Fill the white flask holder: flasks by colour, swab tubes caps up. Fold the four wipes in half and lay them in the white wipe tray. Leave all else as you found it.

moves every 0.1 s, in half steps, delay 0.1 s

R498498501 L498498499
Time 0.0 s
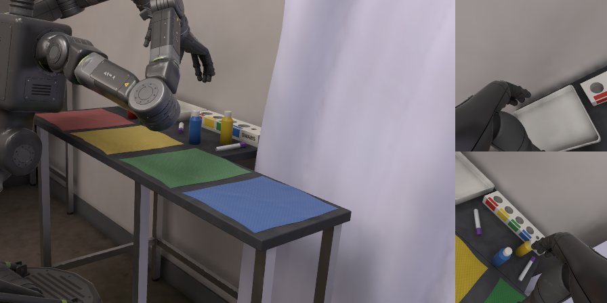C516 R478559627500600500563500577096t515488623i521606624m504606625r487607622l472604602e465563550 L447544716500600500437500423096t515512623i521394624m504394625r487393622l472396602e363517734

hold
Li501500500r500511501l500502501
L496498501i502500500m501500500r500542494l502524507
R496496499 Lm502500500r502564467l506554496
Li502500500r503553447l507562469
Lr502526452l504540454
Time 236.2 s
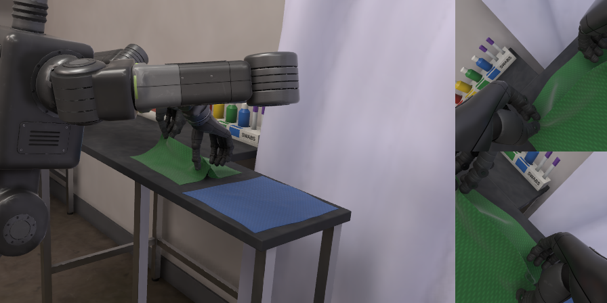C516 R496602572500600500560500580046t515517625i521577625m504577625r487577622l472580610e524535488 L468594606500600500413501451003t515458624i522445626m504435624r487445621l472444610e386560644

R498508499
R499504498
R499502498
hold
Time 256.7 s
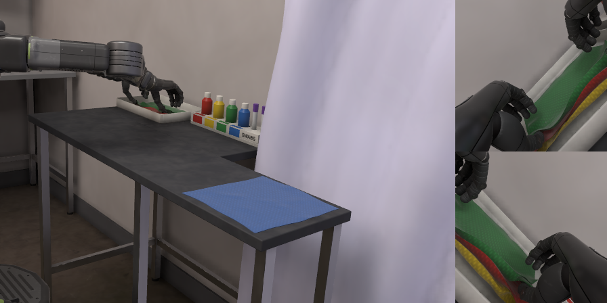C516 R456600721532591528551459575031t515524624i521570625m504569625r487569622l473571610e436546612 L425599753532590528418541460030t515476624i521430625m504431625r487430622l472428610e313570751

R493460496490500511500e497456505 L494460493490500511500i500501500e510464506
R492460492490500511500 L492458492490500511500e510462506
R487460491490500511500 L487460491490500511500
R487464489490500511500 L485464490490500511500
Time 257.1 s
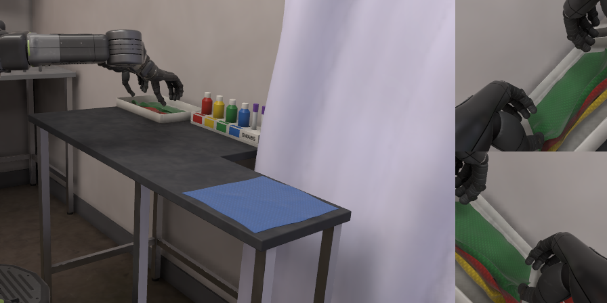C516 R455593720525594522554467578030t515524624i521570625m504569625r487570622l473572610e435538613 L424592752525594522416533458030t515476624i521431625m504431625r487430622l472428610e314563753

R487472491492500508500 L487472491492500508500
R494486493
hold
hold
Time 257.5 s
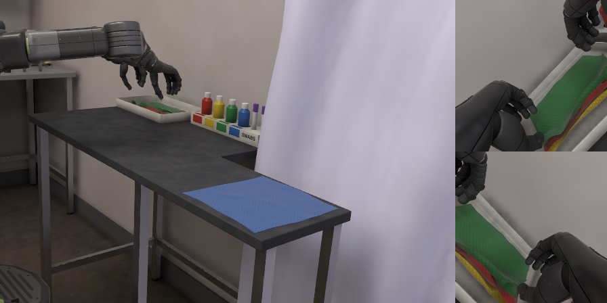C516 R453588719520596517555475579030t515524624i521570625m504569625r487570622l473572610e435534612 L421587750520596517414526456030t515476624i521431625m504431625r487430622l472428610e315559753

hold
R492496494501500502500t500496500i500504500m500504500r500504500l500504500 L493496496501500502500t500503500i500496500m500496500r500497500l500496500
R484496488499500502500t500490500i500509500m500509500r500510500l500510500 L485496491499500502500t500509500i500491500m500491500r500491500l500491500
R472496479497502503500t500485500i500514500m500514500r500512500l500515499 L473498482497498503500t500514500i500486500m500486500r500488500l500487500
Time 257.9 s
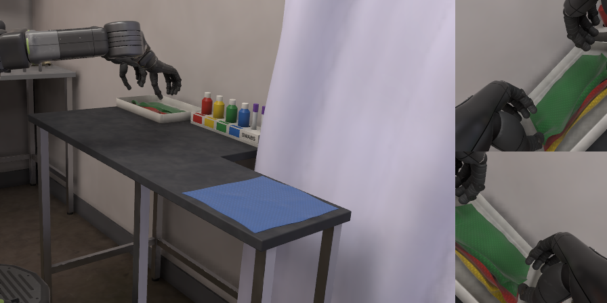C516 R452588718519597517556475579034t515523624i521571625m504571625r487572622l473574610e435534612 L421587749519597517414525456033t515477624i521429625m504429625r487429622l472426610e315559753

R459496469495502505500t500483500i500516500m500517500r500513500l500514499 L462498475495498505500t500517500i500483500m500484500r500487500l501487500
R448496460494502508500m500512500r500512500e502486477 L452498467494498508500m500488500r500487500
R443496455494502508500e502484475 L447496464494498508500
R440500452492502508500e501488479 L442498461494498508500l500496499
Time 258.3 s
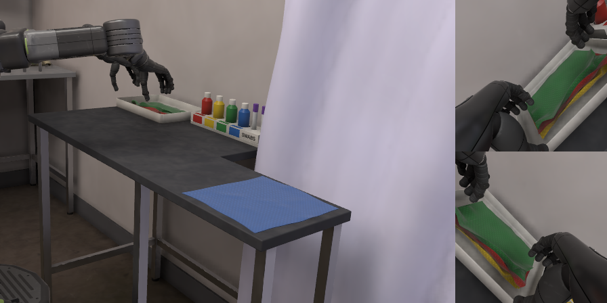C516 R444587711515598513558480579068t515506624i521588625m504589625r487587622l473589609e435532608 L413588744515598513413520454067t515494624i521412625m504412625r487413622l473412609e312559755

R440502452492502508500e501490479 L442500461492498508500
R438506454492500508500 L442506461492498508500
R440508454494500508500 L442510461494500510500e477498508
R441510456494500508500 L442514461494500510500
